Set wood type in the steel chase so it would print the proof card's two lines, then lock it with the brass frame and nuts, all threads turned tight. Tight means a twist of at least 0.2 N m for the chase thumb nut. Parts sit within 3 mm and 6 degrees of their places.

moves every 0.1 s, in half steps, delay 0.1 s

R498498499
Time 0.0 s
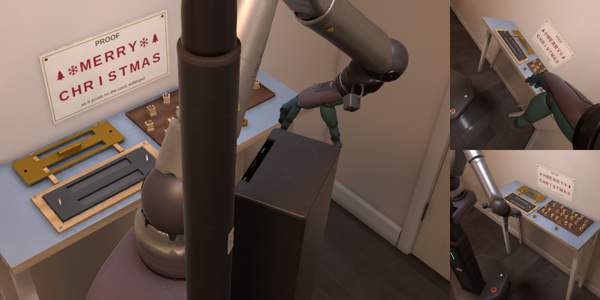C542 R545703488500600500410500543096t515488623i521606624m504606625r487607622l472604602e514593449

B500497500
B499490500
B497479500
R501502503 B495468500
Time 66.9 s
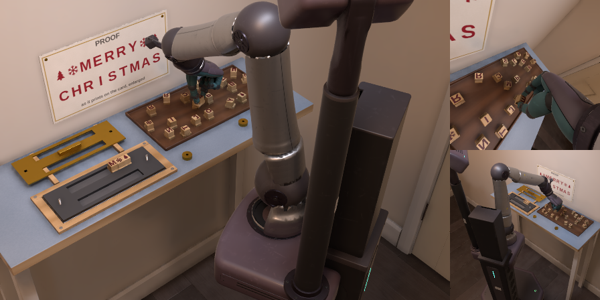C542 R483738565498600496549505587005t515533624i516560626m507545562r490542556l478541551e518638481

R389498391494426501500
R389500391494426501500
R388500390494428501500
R388500390494428501500
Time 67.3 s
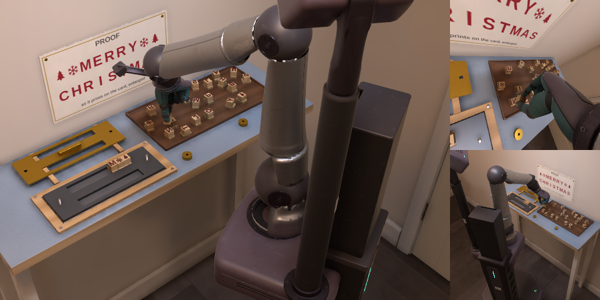C542 R464738546500600493507507599005t515533624i516560626m507545562r490542556l478541551e526637478

R387502392494428501500
R390506394494428501500
R397516398496430500500
R407524407496438500500
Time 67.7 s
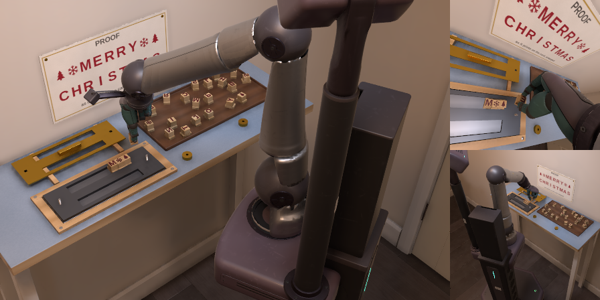C542 R444738527504599491464510593005t515533624i516560626m507545562r490542556l478541551e524638477

R430524431496454500500
R458518459497472501500
R483510482
hold
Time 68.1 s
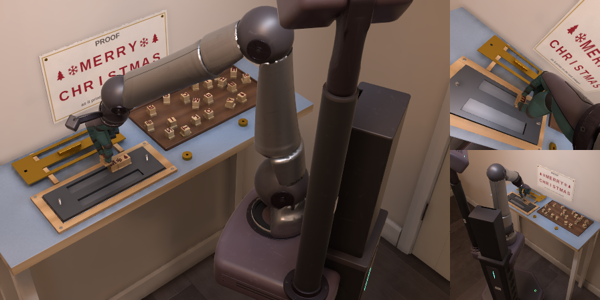C542 R431742513508599491438512577005t515533624i516560626m507545562r490542556l478541551e517638477

R500500500
R502500501500500500500
hold
R503500502
R505508503502502501500
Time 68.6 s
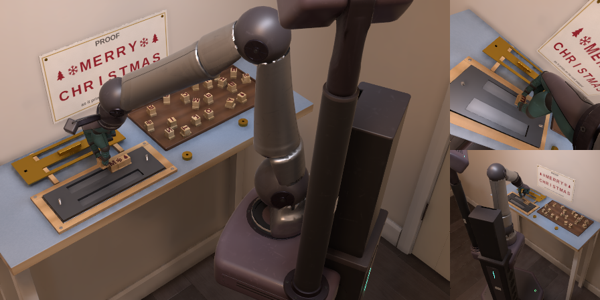C542 R430743512508599491436512576005t515533624i516560626m507545562r490542556l478541551e517639477

R508518503503504502500
R508524503
R508524503
R507520504502500501500
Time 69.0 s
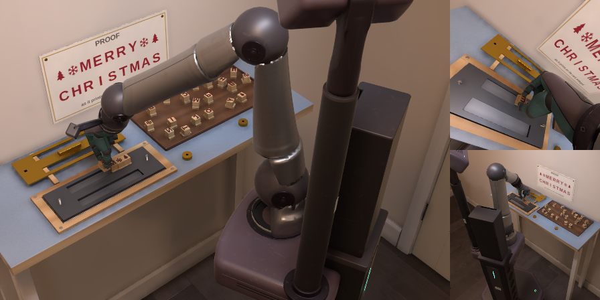C542 R431746513507599492438511577005t515533624i516560626m507545562r490542556l478541551e515639477

R505516503
R502510504502500504500
R501506503504500505500
R503504502509500508500
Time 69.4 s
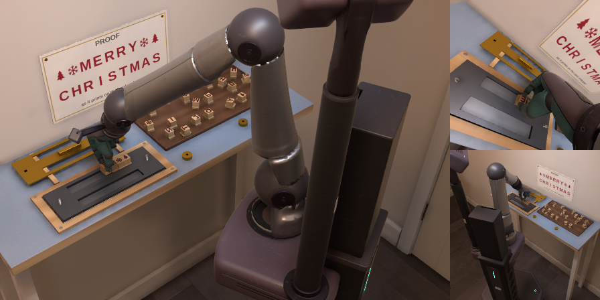C542 R431748513506600493437509577005t515532624i516560625m507545562r490542556l478541551e514639477

R506504499512500510500
R505506496514500511500
R505508496511500509500
hold
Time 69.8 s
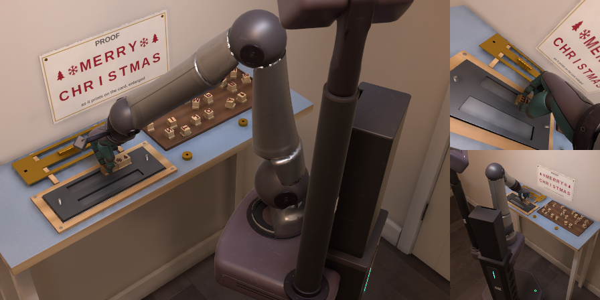C542 R431749513500600500437500578006t515532624i516560625m507545562r490542556l478541551e514639475

R503502499
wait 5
R503502502
hold
hold
Rt502512496i502488496r500501500
Rt501504499i501496499
Rt500499500i500501500r500499500
Rt500497500i500503500r500499500
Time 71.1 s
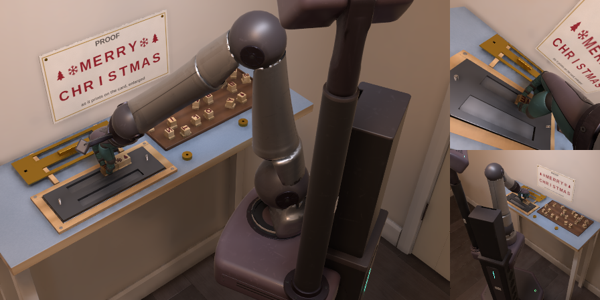C542 R431750513499600501437498578007t516532624i516560626m507545562r490543556l478541551e514639474

Rt499495500i499505500
Rt500496500
hold
Rt500498500
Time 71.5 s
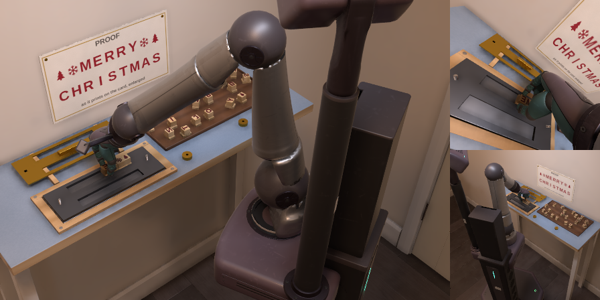C542 R432750513499600501437498578013t516528624i515566626m507545562r490542556l478541551e514639474

Rt500498500
Rt500498500
R502498501
R502492501
R503484502
R507464507502502501500t500501501m500500502r500499502l500500502
R515448517502504501500m500497505r500499506l500499503
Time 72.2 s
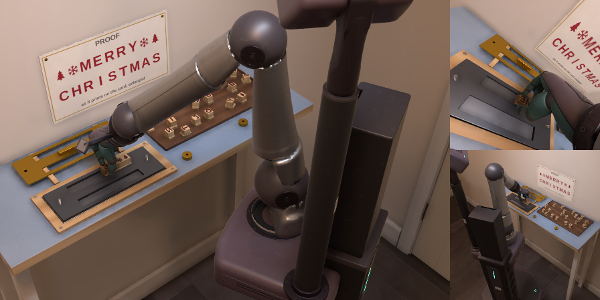C542 R432749513499600501437498578015t515526624i515566626m507545562r490542556l478541551e515639474

R532442542500508500500t500501500m499498508l501498506
R553452572500514500500m499499504l500499503
R573470601498520499500m500500502r500500502
R583486615500522500500m500500502r500500502l500500502
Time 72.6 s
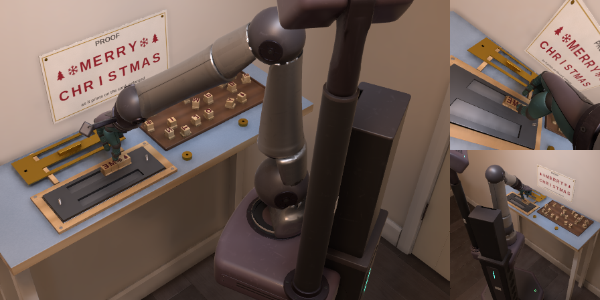C542 R436741519499600502440498580013t516527624i515566626m506543569r490541562l478540556e524638476

R589494621500524500500r500500502
R590498622500524500500m500500502r500500502
R590498622500524500500m500500502r500500502l501500502
R591500625500524500500m500500502
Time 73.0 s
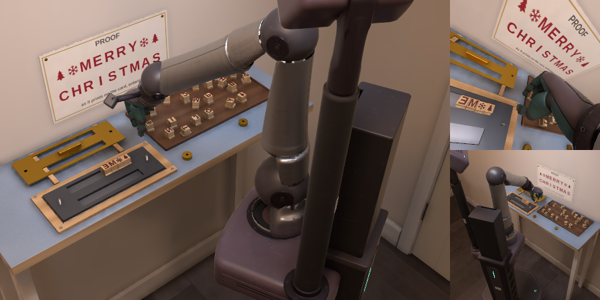C542 R450739540499600502452498588013t516527624i515566626m506543571r490541564l478540557e528637477

R591500625500524500500m500500502
R591500625500524500500m500501502
R589498624500524500500
R590498622501524498500
